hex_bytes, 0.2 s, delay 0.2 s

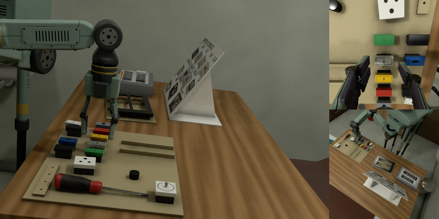R -120 380 989, 0 100 0, -100 0 -3, 58. Base. Camera 454, 4 29 96, 99 -14 0

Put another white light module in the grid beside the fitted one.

8027F4869800800800842800800800
